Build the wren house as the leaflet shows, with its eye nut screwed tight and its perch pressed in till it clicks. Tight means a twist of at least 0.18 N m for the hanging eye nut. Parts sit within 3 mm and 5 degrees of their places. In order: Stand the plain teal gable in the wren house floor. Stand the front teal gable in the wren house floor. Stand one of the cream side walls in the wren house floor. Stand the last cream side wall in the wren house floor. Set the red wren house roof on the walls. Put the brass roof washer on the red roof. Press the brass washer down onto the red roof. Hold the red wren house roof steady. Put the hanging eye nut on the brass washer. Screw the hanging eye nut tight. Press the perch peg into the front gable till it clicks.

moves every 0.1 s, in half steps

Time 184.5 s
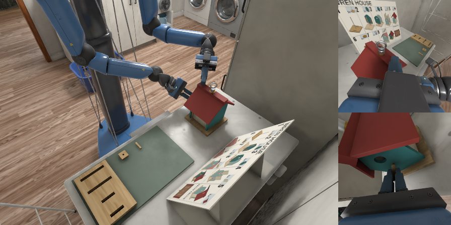C547 R534669431585545473448571452011e409616441 L538638424484535408402501518000e477617515

R513500488
R515500486
R517500482
R517500482
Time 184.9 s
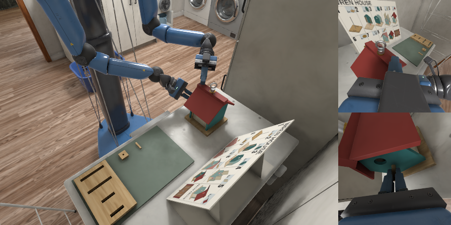C547 R535669429585545474448571452011e410616441 L537638424484535408402501518000e477617515

R516500485
R512500489
R510500490
R508500494
R505500496
R503500498
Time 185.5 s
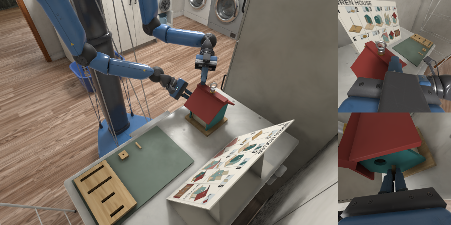C547 R535669429585545473447571453011e411616441 L538638424484535408402501518000e477617515

hold
hold
R503500498500500500523
hold
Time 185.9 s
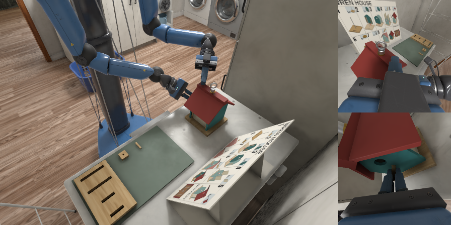C547 R535669429585545473447571453011e411616441 L538638424484535408402501518000e477617515

hold
hold
hold
hold
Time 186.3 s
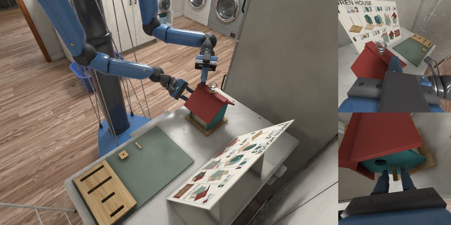C547 R535669429585545473448571453034e411616441 L538638424484535408402501518000e477617515

R500502500500500500503 L500522500506500501500
R487494502 L500512500503500500500
R470484507500500500508 L502500499500500500510
R447470510 L502484503500500500507
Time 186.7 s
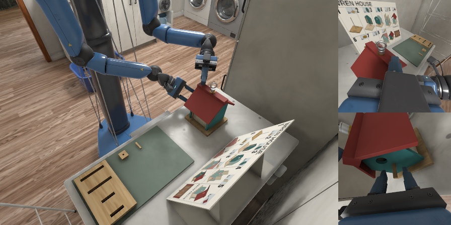C547 R532667430585545473448571453045e406616441 L538638424484534407402501518000e476617515

R425454507500500500512 L501466512502500499516
R412440494 L495446524
R410432481500500500509 L487430532502500499537
R417436477 L463430543
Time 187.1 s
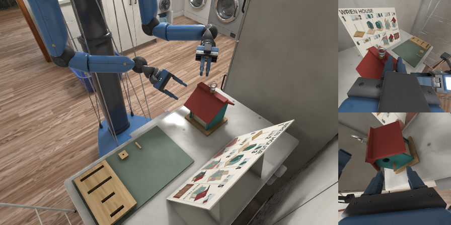C547 R514655429585546474447571453066e385616440 L537626429484535408402502517021e474617516

R431446479499500498504 L443440554500500500540
R452462484 L439452552498500501527
R469476489 L445462544498502501521
R485488494 L460474530
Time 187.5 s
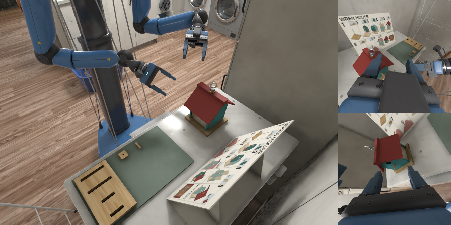C547 R502646426585545474448571452070e372614440 L525615440484535407402502517070e462616521

L475484519
L489494508
hold
R500500500
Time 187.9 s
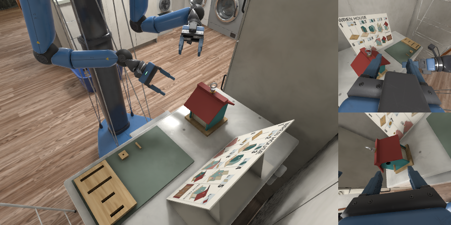C547 R501645426585545473448571452070e371614440 L521613442484534407402501518070e459616522

hold
hold
hold
R498500501
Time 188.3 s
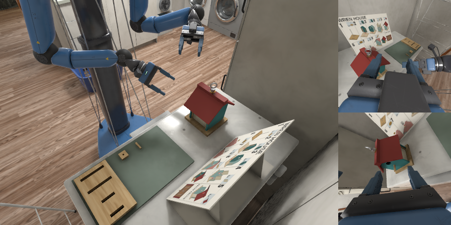C547 R501645426585545473448571452070e371613440 L521613442484534407402501518070e459616522

R496500501 L500500500
hold
hold
R500498500
hold
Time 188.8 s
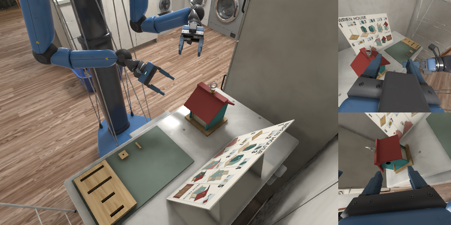C547 R501645426585545473448571452070e371613440 L521613442484534407402501518070e459616522

hold
hold
hold
hold
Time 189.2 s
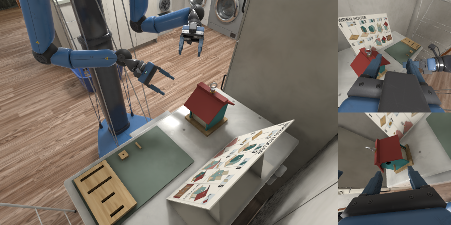C547 R501645426585545473448571452070e371613440 L521613442484534407402501518070e459616522

hold
hold
hold
hold
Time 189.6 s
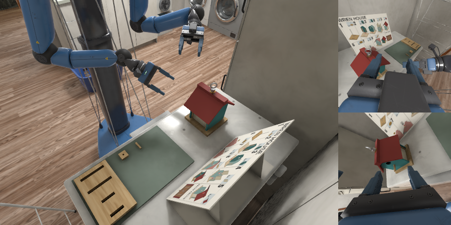C547 R501645426585545473448571452070e371613440 L521613442484534407402501518070e459616522

done
